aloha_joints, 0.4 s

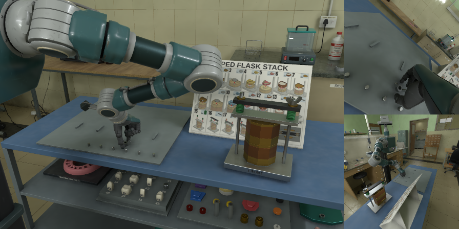R joints 59 55 -112 129 3 -71 101, 368 -128 873, 0 0 -100, 100 2 0, 19, tips 15 23 124, 15 70 125, 6 44 75, -10 40 66, -21 39 59. Torso joints 816. Base. Camera -450 -585 1397, 86 29 -41, 31 -95 -2
[1.028, 0.958, -1.962, 2.252, 0.056, -1.236, 1.754, 0.19, 0.015, 0.023, 0.124, 0.015, 0.070, 0.125, 0.006, 0.044, 0.075, -0.010, 0.040, 0.066, -0.021, 0.039, 0.059, 0.816, 0.000, 0.000, 0.000]

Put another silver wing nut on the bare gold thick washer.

[1.027, 0.960, -1.962, 2.251, 0.055, -1.233, 1.756, 0.13, 0.015, 0.027, 0.124, 0.015, 0.065, 0.125, 0.006, 0.043, 0.074, -0.010, 0.040, 0.067, -0.022, 0.039, 0.059, 0.816, 0.000, 0.000, 0.000]
